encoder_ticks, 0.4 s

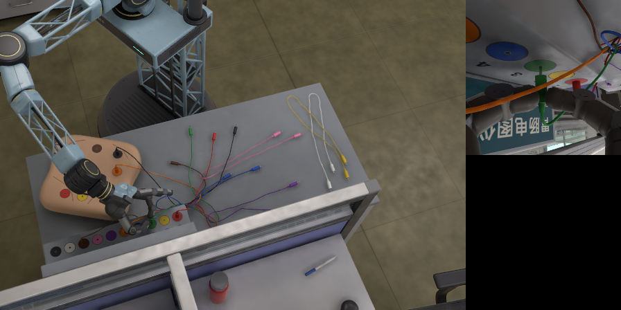R joints 5 85 78 89 -50 43 -136, 574 619 133, -31 66 -69, -93 -36 8, 5, tips 0 -17 158, 30 101 173, 0 11 161, -30 104 172. Torso joints 543. Base. Camera 952 1187 1811, -39 -28 -88, -67 74 6
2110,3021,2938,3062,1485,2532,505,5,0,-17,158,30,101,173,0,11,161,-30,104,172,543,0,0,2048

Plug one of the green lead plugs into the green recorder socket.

2111,3021,2938,3062,1485,2533,505,0,0,-9,154,30,95,176,0,1,155,-30,97,175,543,0,0,2048
